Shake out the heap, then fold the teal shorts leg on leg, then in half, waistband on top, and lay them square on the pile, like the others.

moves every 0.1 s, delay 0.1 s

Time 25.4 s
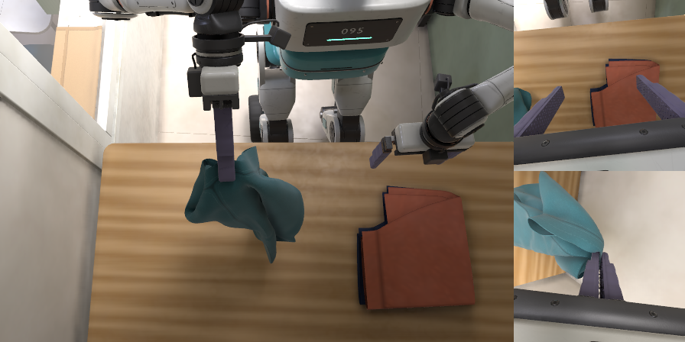C575 R490667295503565424506424435003e439670379 L580730319500600500600500506128e642675360

hold
R500500500
hold
hold
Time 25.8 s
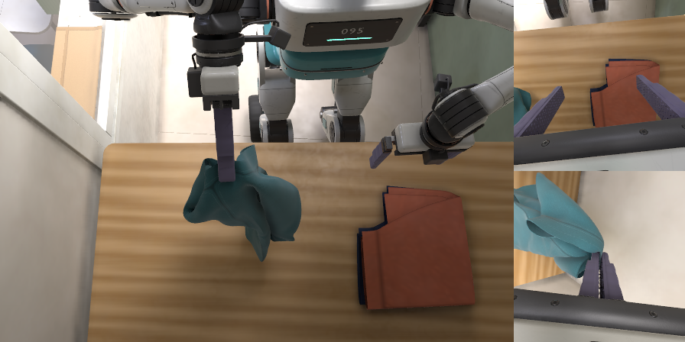C575 R490668295503565424506424435003e439671379 L580730319500600500600500506128e642675360

hold
hold
hold
hold
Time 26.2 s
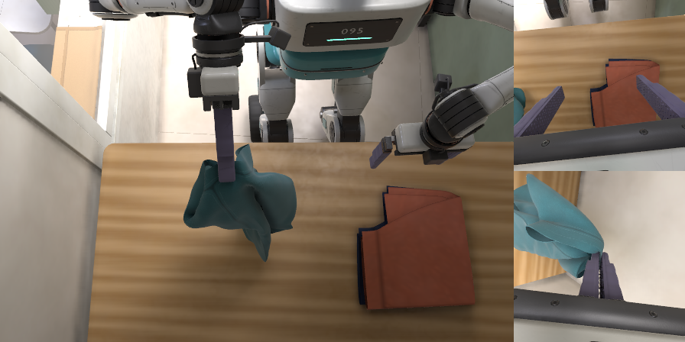C575 R490668295503565424506424435003e439671379 L580730319500600500600500506128e642675360

hold
hold
hold
hold
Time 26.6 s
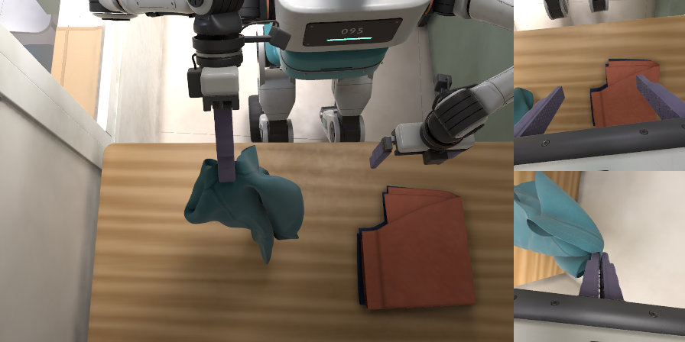C575 R490668295503565424506424435003e439671379 L580730319500600500600500506128e642675360

hold
hold
hold
hold
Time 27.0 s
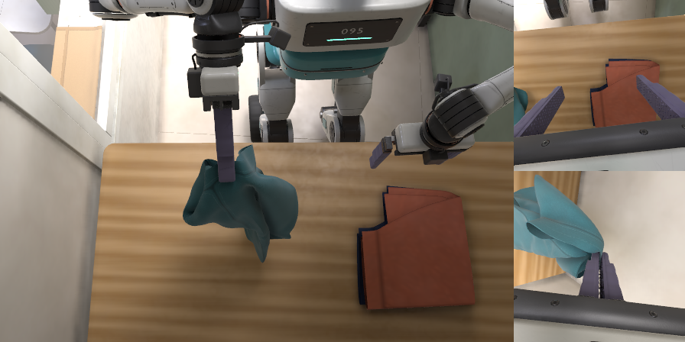C575 R490668295503565424506424435003e439671379 L580730319500600500600500506128e642675360

hold
hold
hold
hold
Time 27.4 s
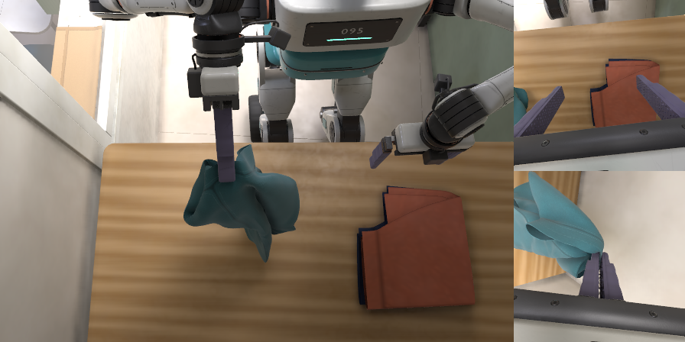C575 R490668295503565424506424435003e439671379 L580730319500600500600500506128e642675360

hold
hold
hold
hold
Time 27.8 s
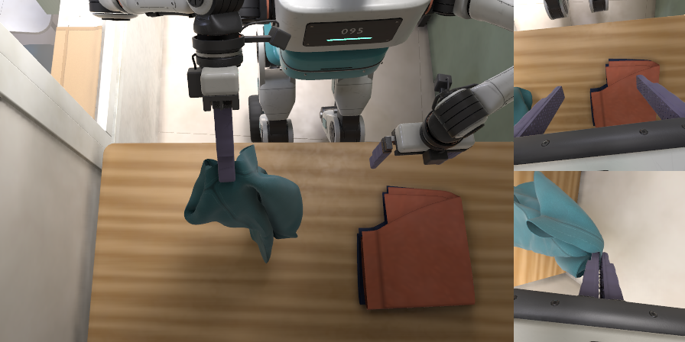C575 R490668295503565424506424435003e439671379 L580730319500600500600500506128e642675360

hold
hold
hold
hold
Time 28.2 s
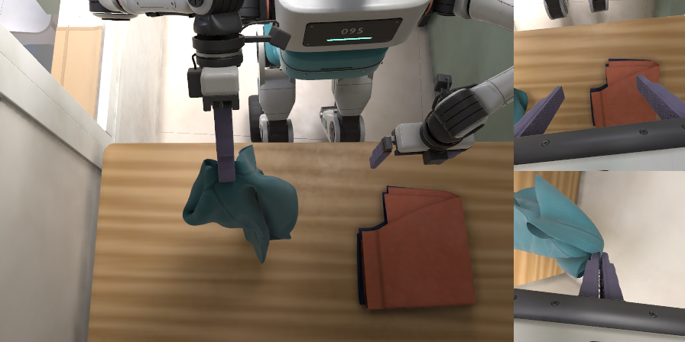C575 R490668295503565424506424435003e439671379 L580730319500600500600500506128e642675360

hold
hold
hold
hold
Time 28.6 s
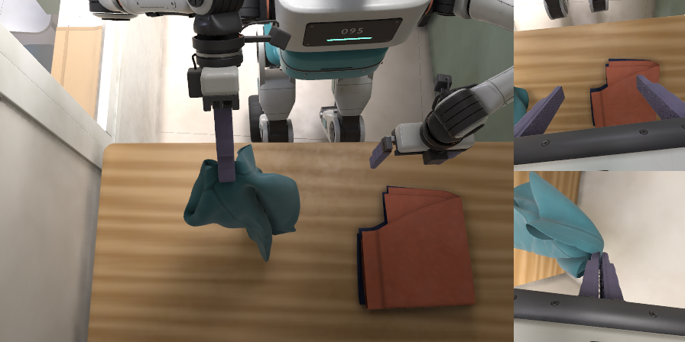C575 R490668295503565424506424435003e439671379 L580730319500600500600500506128e642675360

hold
hold
hold
hold
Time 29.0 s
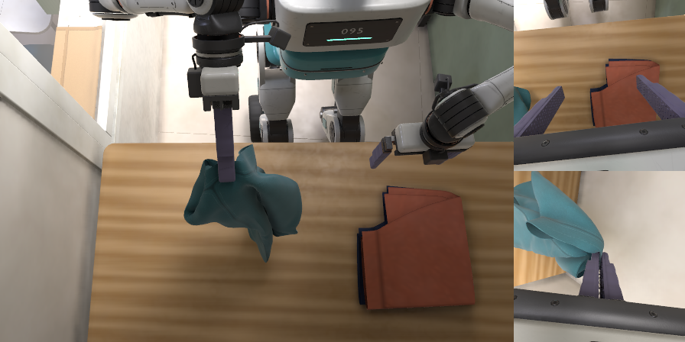C575 R490668295503565424506424435003e439671379 L580730319500600500600500506128e642675360

hold
hold
hold
hold
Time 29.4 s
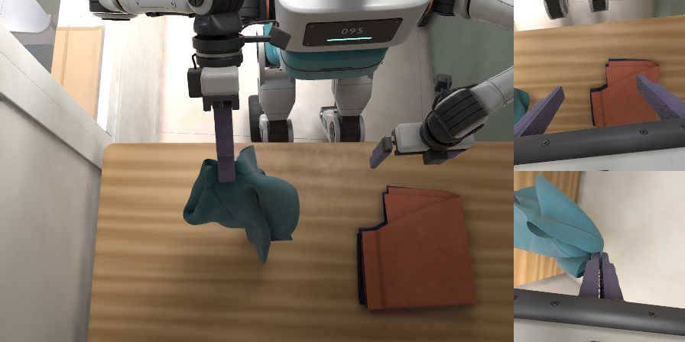C575 R490668295503565424506424435003e439671379 L580730319500600500600500506128e642675360

hold
hold
hold
hold
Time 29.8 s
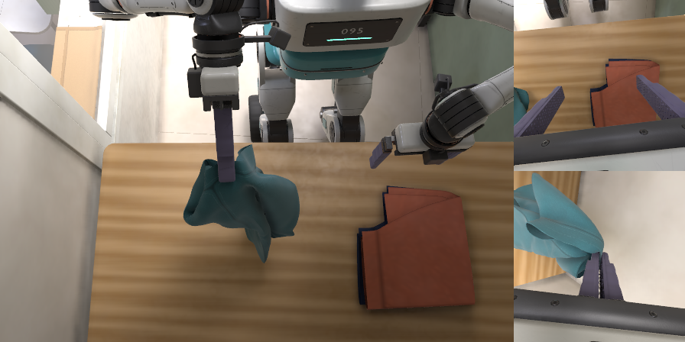C575 R490668295503565424506424435003e439671379 L580730319500600500600500506128e642675360

hold
hold
hold
hold
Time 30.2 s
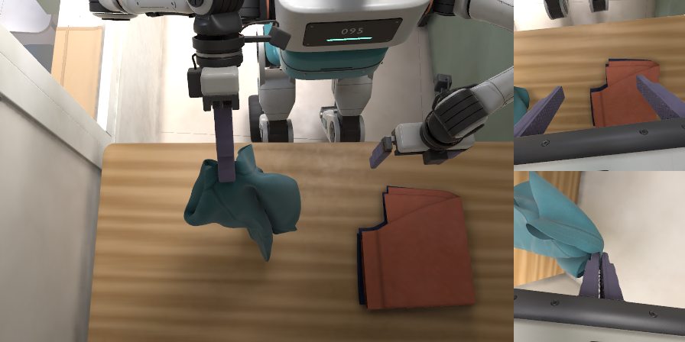C575 R490668295503565424506424435003e439671379 L580730319500600500600500506128e642675360

hold
hold
hold
hold
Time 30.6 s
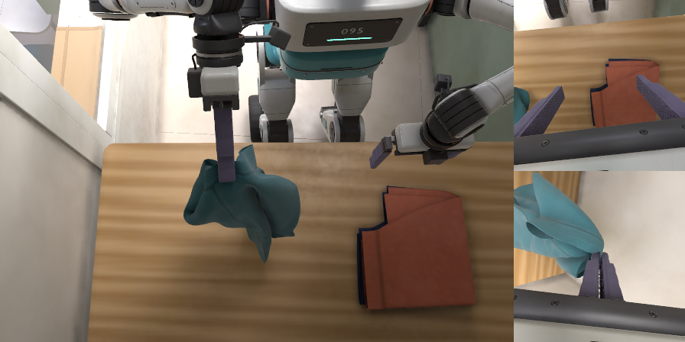C575 R490668295503565424506424435003e439671379 L580730319500600500600500506128e642675360

hold
hold
hold
hold
hold
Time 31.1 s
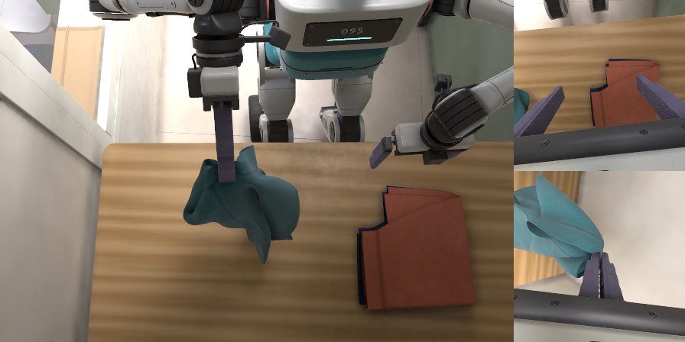C575 R490668295503565424506424435003e439671379 L580730319500600500600500506128e642675360

hold
hold
hold
hold
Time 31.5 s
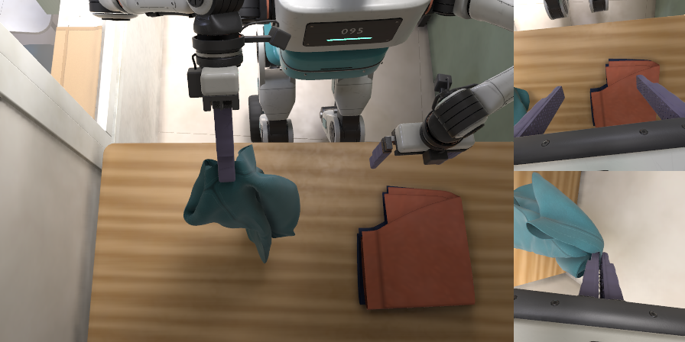C575 R490668295503565424506424435003e439671379 L580730319500600500600500506128e642675360

hold
hold
hold
R500500501500502499500 L497499500502497502500
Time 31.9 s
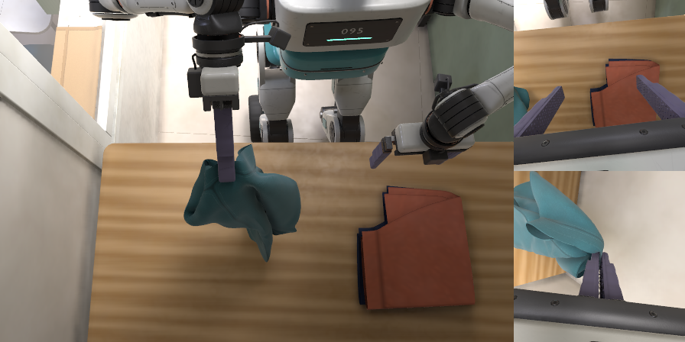C575 R490668295503565424506424435003e439671379 L580730319500600500600500506128e642675360

R500502501502504498500 L494498500503495504495
R499504501504506497500 L490498500505492506500
R499506502505507496500 L487497500507489507492
R499507502506508495500 L486497500507488508500
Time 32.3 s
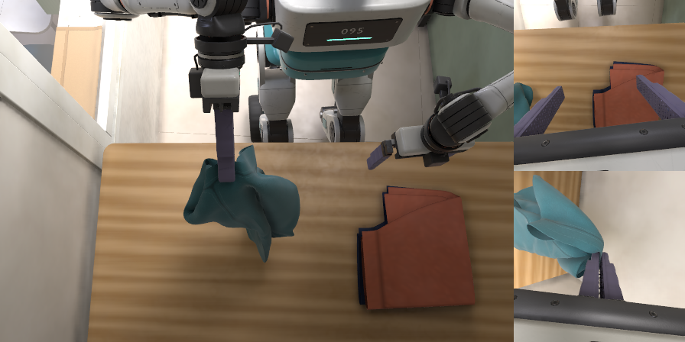C575 R490669295500567426501426433003e440670378 L578729319494600504599505514128e641676359

R499507502506509495500 L486496500507488508497
R500506503506509495500 L486496499507488508500
R500506503506509496500 L485496499507488508497
R499506502506509496500 L485496499507488508500
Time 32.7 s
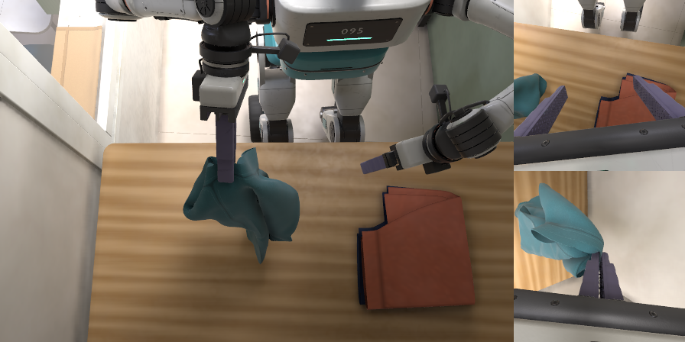C575 R489672296496575434485434426003e444667376 L571727319480597514593514535114e640679357

R499506502506509496500 L486496499507488509496
R499506503506508495500 L486496499507488509500
R500506503506508495500 L486496499507489508497
R500506503506509496500 L485495498507489508500
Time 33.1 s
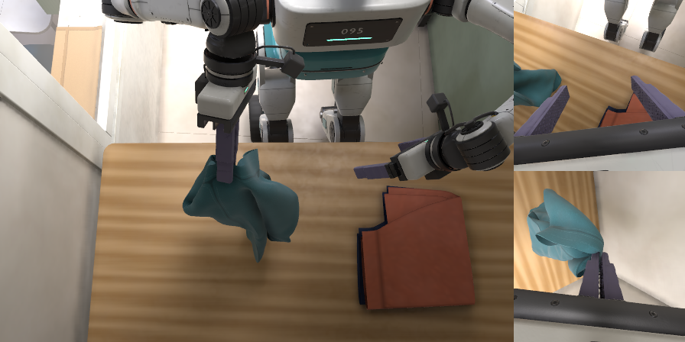C575 R489675297493580441473441424003e447666375 L565726318466592519584520551110e641681356

R500506503506509496500 L485495498507488509497
R500506503506508496500 L486495498507488509500
R500506503506508495500 L486495498507488508497e505504501
R500506503506509495500 L486495498508488508500e506503502
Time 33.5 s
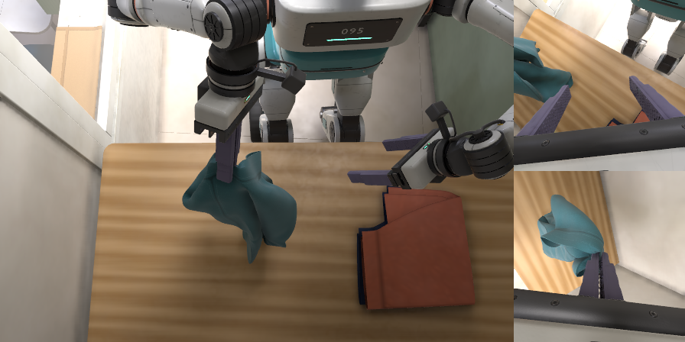C575 R489678298491587451458452423003e451665372 L558723317450584521569524569101e643684355

R500506502506509496500 L486495498508488508497
R500506503506508496500 L486495498507488508500
R500506503506508496500 L486495497507488509496
R500505503506509495500e507497498 L486495497507488509500
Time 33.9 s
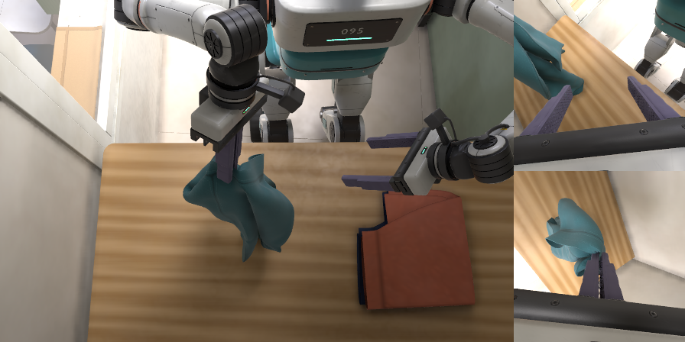C575 R489681299491591461445462425003e454664370 L552721316437575520552522583094e647687355

R501505502506509495500e508495500 L486495497507488508497
R501505503506508496500 L487495497507488508500
R500505503506508496500 L487495497507488509497
R501506503506509496500e506498498 L486495497507489509500
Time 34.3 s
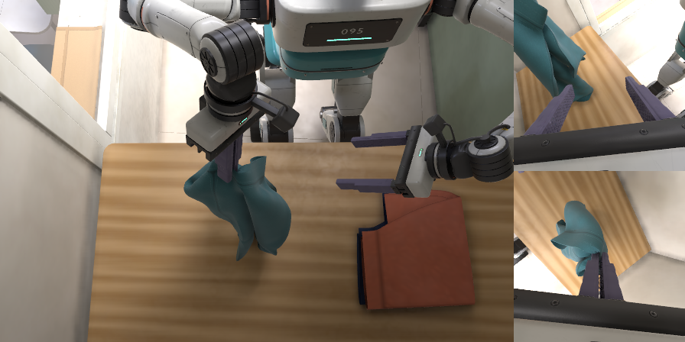C575 R489684300493595469435472429003e456663369 L546719315426566516535518592091e649688356

R501506503506509495500e506496501 L487494496507489508497
R501505503506509495500e505498499 L487494496507488508500
R500505503506508496500e505500496 L487495496507488508497
R501505503506508496500 L487495496507488508500
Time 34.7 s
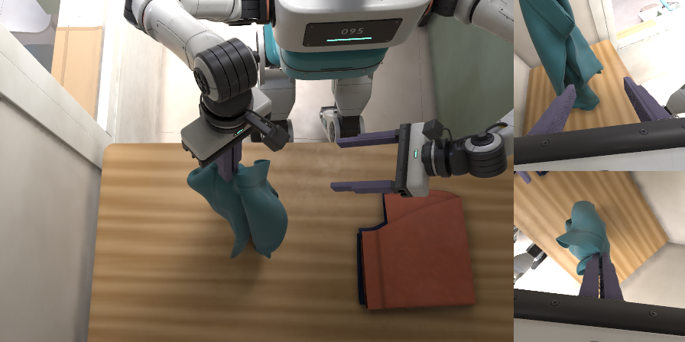C575 R489687302496598481423485438003e459662368 L540717313416553507514510598082e653691357

R501505503506508496500 L488495496507488508500
R500504502505507496500 L490495497505490507500
R500503501503505497500 L493497498504493505500
R500501501501503499500
